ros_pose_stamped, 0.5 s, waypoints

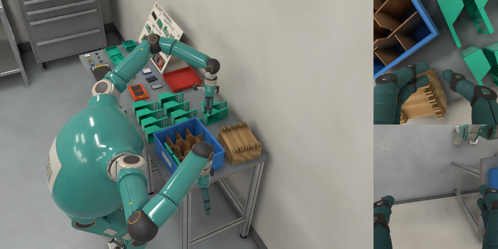R 299 -381 1042, -1 0 -100, 0 100 0, 126, tips 0 -75 146, 12 74 147, -12 74 147. L 545 134 954, -9 -12 -99, 44 88 -15, 20, tips 0 19 146, 12 -18 147, -12 -18 146. Base. Camera -25 -1134 2201, 24 67 -70, 94 -34 0
right_pose: {position: {x: 0.2991, y: -0.3812, z: 1.0420}, orientation: {x: 0.001, y: -1.000, z: -0.002, w: 0.004}}
right_gripper: {position: 0.1261}
right_thumb: {thumb_x: 0.0000, thumb_y: -0.0749, thumb_z: 0.1456}
right_index: {index_x: 0.0115, index_y: 0.0736, index_z: 0.1467}
right_middle: {middle_x: -0.0115, middle_y: 0.0736, middle_z: 0.1467}
left_pose: {position: {x: 0.5447, y: 0.1343, z: 0.9539}, orientation: {x: -0.230, y: -0.970, z: 0.070, w: 0.029}}
left_gripper: {position: 0.0199}
left_thumb: {thumb_x: 0.0000, thumb_y: 0.0192, thumb_z: 0.1458}
left_index: {index_x: 0.0115, index_y: -0.0179, index_z: 0.1465}
left_middle: {middle_x: -0.0115, middle_y: -0.0177, middle_z: 0.1463}
base: {forward: 0.0000, left: 0.0000, turn_left: 0.000}

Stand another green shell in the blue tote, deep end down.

right_pose: {position: {x: 0.2993, y: -0.3812, z: 1.0423}, orientation: {x: 0.001, y: -1.000, z: -0.002, w: 0.004}}
left_pose: {position: {x: 0.6826, y: 0.2691, z: 0.8846}, orientation: {x: 0.024, y: -0.997, z: 0.079, w: 0.008}}
left_gripper: {position: 0.0190}
left_thumb: {thumb_x: 0.0000, thumb_y: 0.0191, thumb_z: 0.1453}
left_index: {index_x: 0.0115, index_y: -0.0177, index_z: 0.1465}
left_middle: {middle_x: -0.0115, middle_y: -0.0178, middle_z: 0.1463}
base: {forward: 0.0000, left: 0.0001, turn_left: 0.000}
